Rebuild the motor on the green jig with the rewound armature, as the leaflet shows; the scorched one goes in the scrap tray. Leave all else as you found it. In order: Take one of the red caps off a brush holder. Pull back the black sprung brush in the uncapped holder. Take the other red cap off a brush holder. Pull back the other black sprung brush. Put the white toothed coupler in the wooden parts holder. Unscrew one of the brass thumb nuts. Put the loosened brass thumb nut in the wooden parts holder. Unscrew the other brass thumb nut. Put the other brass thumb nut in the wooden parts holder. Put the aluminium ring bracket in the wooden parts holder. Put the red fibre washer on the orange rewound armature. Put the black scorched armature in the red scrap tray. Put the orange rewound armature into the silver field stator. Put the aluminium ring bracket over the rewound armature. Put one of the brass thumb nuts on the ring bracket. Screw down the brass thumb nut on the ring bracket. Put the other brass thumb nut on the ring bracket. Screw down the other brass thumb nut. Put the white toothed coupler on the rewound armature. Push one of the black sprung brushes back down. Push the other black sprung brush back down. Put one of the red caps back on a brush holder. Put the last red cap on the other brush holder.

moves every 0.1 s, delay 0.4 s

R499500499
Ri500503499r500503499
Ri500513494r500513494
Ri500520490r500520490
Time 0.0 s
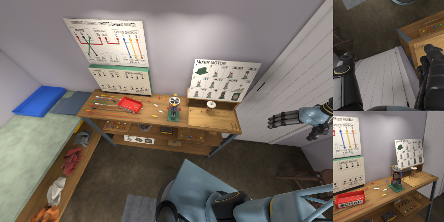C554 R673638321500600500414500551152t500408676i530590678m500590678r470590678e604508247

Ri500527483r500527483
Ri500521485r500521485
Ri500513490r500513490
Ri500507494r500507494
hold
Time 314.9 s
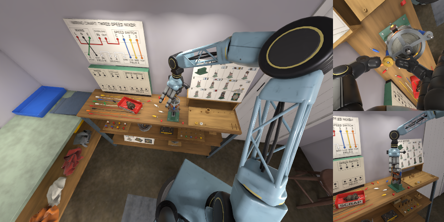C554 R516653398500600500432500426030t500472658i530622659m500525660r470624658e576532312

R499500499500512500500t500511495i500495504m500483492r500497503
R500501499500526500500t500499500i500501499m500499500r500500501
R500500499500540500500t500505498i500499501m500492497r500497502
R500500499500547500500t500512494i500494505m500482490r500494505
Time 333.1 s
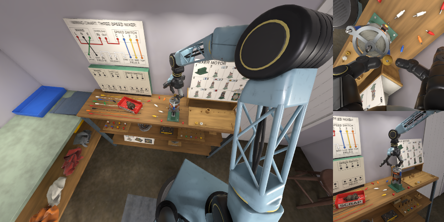C554 R517651399500600500447500585031t500472657i530617664m500525660r470614666e556525304

R514501493500470500500
R518501491500468500500
R520500490500468500500
R520501490500469500500
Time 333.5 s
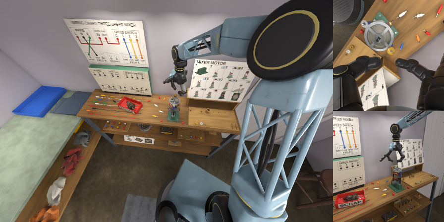C554 R520641397500600500438500578031t500472658i530624658m500525660r470624657e558521299

R520502490500469500500
R520502489500469499500
R520501489500469500500
R520501490499469500500
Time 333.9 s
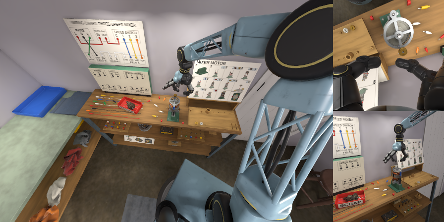C554 R528641394500600500409499541031t500472658i530625657m500525660r470625657e565519297

R521502491500469500500
R519502490500469500500
R518503490500469500500
R517506490500469500500
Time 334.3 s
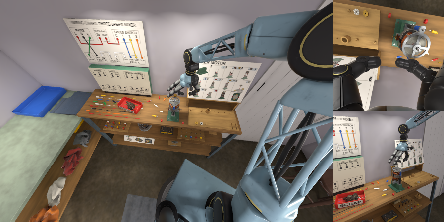C554 R537642390500600500400500496031t500472658i530625657m500525660r470625657e573518294

R518512489500470500500
R519519487500471500500
R518532485500474500500
R515545483500478500500
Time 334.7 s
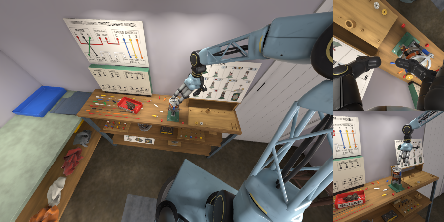C554 R545643387500600500413500451031t500472658i530625657m500525660r470625657e580517291

R512552483500479500500
R511552483500478500500
R511550480500483500500
R511548476501489500500
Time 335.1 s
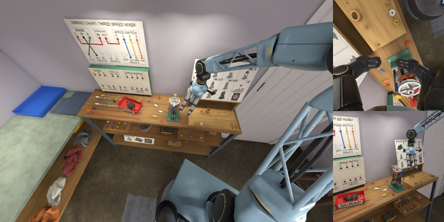C554 R553654381500600500440500420031t500472658i530625657m500525660r470625657e588519290

R509541474501495500500
R507533474
R506524479500500500500
R504516485
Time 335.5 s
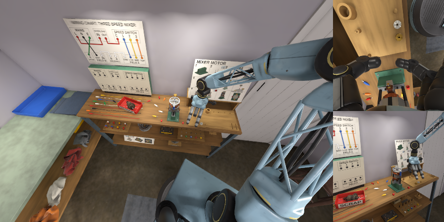C554 R558676374500600500465500406031t500472658i530625657m500526660r470625657e596526297

R502508491
hold
hold
hold
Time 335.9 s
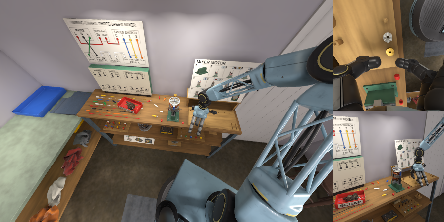C554 R561689365500600500468500405031t500472658i530625657m500526660r470625657e597529301

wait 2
R500509500
R500517500
R500520500
R500516499
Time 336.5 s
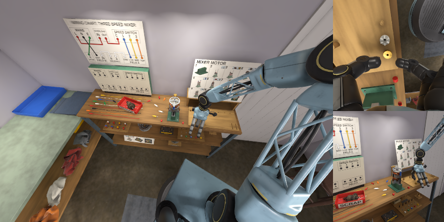C554 R561690363500600500467500405031t500472658i530625657m500526660r470625657e597529301

R500512498
R500509499
R499505499
R500502499
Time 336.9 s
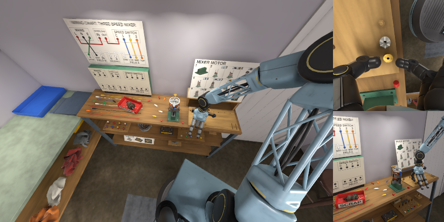C554 R562695364500600500468500405031t500472658i530625657m500526660r470625657e597532305

hold
hold
Rt500503500m500497500
R499502499t500505500m500496500
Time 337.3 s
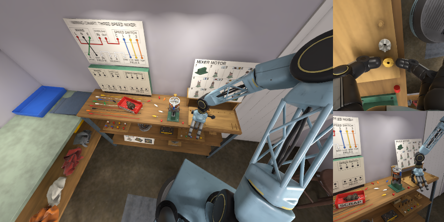C554 R562699364500600500467500405030t500472658i530625657m500525660r470625657e597534307

Rm500496500
Rm500496501
Rt500503501m500496501
Rt500499501m500496501
R500499498t500499499i500499501m500499499r500499501
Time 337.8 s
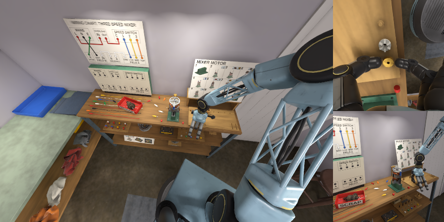C554 R562699364500600500467500405026t500474657i530625657m500523659r470625657e596534307

R500496498t500501499i500493506m500496498r500494505
R500490499m500497498r500493506
R499484500t500504499i500492506m500496499r500492506
R498475505i500492506r500492506
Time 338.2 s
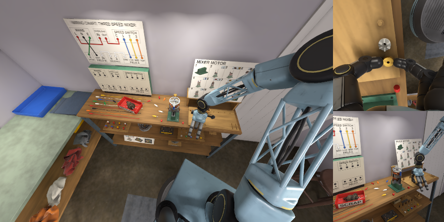C554 R561699364500600500468500405021t500476658i530625657m500520660r470625657e596534307

R495466515i500492506r500492506
R492458523i500492505m500495498r500492505
R489455526i500492505r500492505
R488452522500502500500t500503499i500492505r500492505
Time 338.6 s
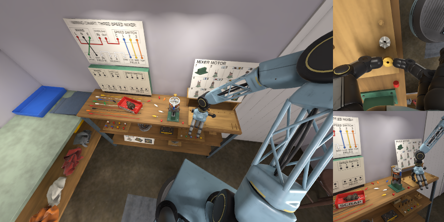C554 R561693364500600500467500405020t500476658i530617663m500519660r470617663e597531304

R487448513500504500500i500492504r500493504
R486446507500505500500
R486446505500505500500
R480450504500506500500
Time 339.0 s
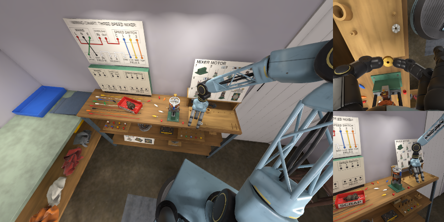C554 R558675373500600500467500406019t500477658i530607670m500519660r470607670e597527298

R468457502499509500500
R456470499499511500500
R448486497500513500500
R444496494500514500500
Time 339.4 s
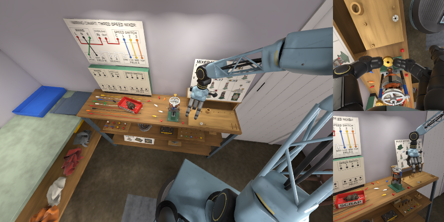C554 R552652377500600501460501408019t500477658i530600673m500519660r470601673e592519289

R443499493500514500500
R451504494500512500500
R465512495500509500500
R481516497
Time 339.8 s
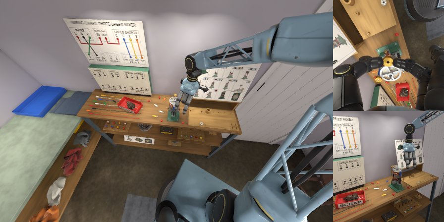C554 R533641376500600500445500417019t500477658i530600673m500519660r470601673e583515286

R493516498
R499512499500500501500
hold
R500502499
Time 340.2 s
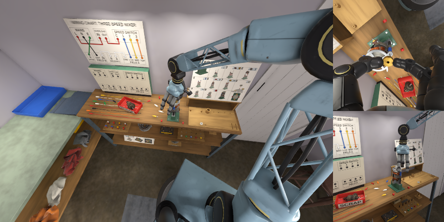C554 R515644374501600500432500427019t500477658i530600673m500519660r470601673e573516291

hold
hold
R500501499
hold
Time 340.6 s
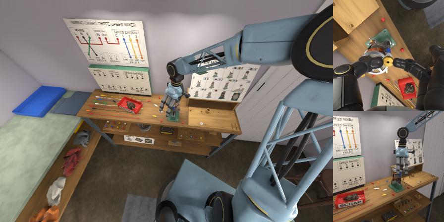C554 R514648374500600500432500427019t500477658i530600673m500519660r470601673e573518294

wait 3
R499502499
R498504499
R498504499
R499503499
hold
R499502499
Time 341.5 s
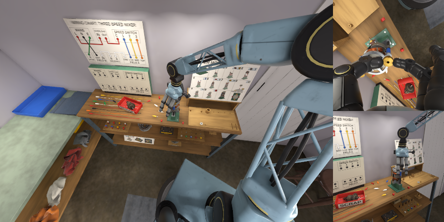C554 R514648374500600500432500427019t500477658i530600673m500519660r470601673e573518294

R499502499
hold
R500502499
hold
